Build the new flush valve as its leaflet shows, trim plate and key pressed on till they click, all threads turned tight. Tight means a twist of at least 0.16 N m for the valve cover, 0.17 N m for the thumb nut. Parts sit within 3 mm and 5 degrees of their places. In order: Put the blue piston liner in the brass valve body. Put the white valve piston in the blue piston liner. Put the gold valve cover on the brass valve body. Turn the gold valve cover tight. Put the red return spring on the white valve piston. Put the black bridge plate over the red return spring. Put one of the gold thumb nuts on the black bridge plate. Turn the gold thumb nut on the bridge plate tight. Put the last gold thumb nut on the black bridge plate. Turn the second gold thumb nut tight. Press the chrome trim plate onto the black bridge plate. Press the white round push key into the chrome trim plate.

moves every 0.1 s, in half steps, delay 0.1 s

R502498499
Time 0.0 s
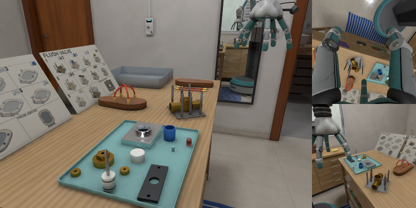C520 R598520452500600500420500440158t500410647i585472647m553573647r447573647l415472647e619389379

B504502500
B513507500
B526514500
B535520500
B540523500
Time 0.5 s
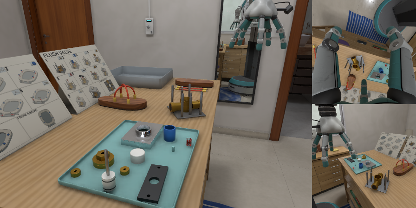C520 R590520456500600500420500440158t500410647i585472647m553573647r447573647l415472647e610389384

B538521500
B530517500
B518510500
hold
hold
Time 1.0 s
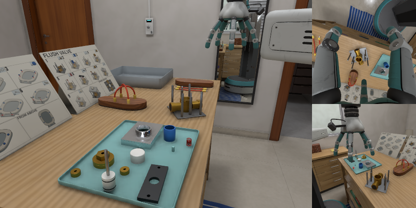C520 R574520463501600500420500440158t500410647i585472647m553573647r447573647l415472647e596389390

hold
hold
hold
hold
hold
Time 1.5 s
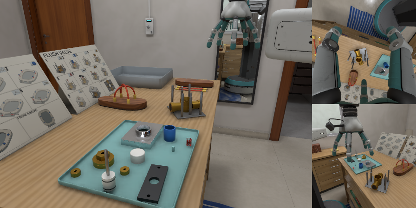C520 R575520463500600500420500440158t500410647i585472647m553573647r447573647l415472647e596389390

hold
R493506490t500501500i499500500m499499500r501499500l501500500
R480516480t500504500i496501500m497496500r503496500l504501500
R459534464500498500500t500508500i493503500m496494500r504494500l507503500
R441548448500496500500t500510500i491503500m495492500r505492500l509503500
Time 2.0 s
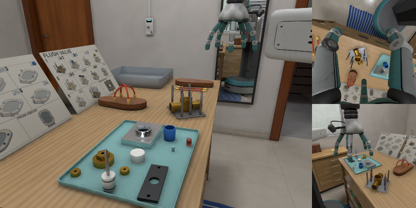C520 R570524459500600500420500440154t500414647i581473647m550569647r450569647l419473647e594390390

R425560433500496500500t500510500i490503500m494492500r506492500l510503500
R417564428501496502500t500508500i490503500m494491500r506491500l510503500
R416566426501496502500t500506500i490503500m494492500r506492500l510503500
R418568425501496502500t500505500i490504500m494491500r506491500l510504500
R416568426501496502500t500506500i490504500m493491500r507491500l510503500
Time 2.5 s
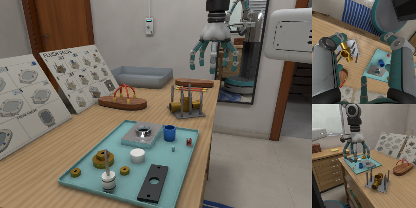C520 R549541441501600500422501437125t500427647i566478647m541556647r459556647l434478647e580394393

R416568426498496501500t500507500i490503500m493491500r507491500l510503500
R416566426498496501500t500508500i489503500m493491500r507491500l511503500
R419568427499496503500t500508500i489503500m494491500r507491500l511504500
R417568428501496502500t500508500i489504500m493491500r507491500l511504500
R419566429501496502500t500508500i489504500m493491500r507491500l511504500
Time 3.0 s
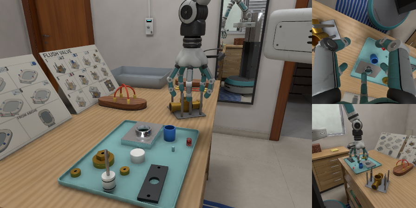C520 R528558423501600500424501434099t500437647i553483647m532544647r468544647l447483647e564402394

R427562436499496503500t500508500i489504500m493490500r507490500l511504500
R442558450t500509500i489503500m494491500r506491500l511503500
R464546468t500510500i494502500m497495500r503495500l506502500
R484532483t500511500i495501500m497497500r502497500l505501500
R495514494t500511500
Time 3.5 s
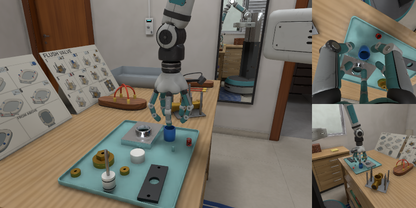C520 R512573410501600500426501433071t500451647i539487647m524533647r476533647l461487647e546415390

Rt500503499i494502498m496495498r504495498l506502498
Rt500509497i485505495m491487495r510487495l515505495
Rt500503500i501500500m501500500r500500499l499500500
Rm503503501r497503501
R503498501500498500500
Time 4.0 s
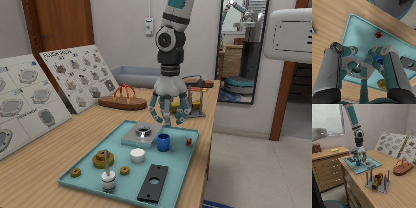C520 R512574409500600500426500433053t500462646i531490645m519526645r481526645l469490645e545417391

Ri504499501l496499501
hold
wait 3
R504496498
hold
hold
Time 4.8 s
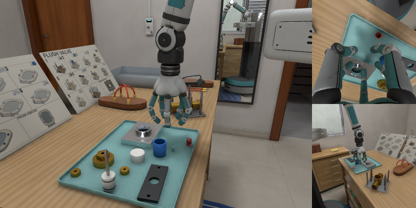C520 R512574409500600500426500432061t500461647i537488647m523531646r477531646l463488647e545417391

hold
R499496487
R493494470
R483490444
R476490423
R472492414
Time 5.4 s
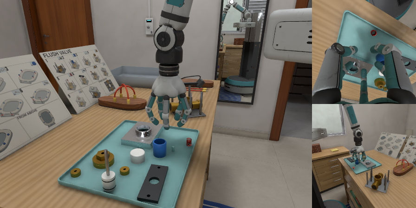C520 R510573403500600500426500432061t500461647i537488647m523531646r477531646l463488647e544416386

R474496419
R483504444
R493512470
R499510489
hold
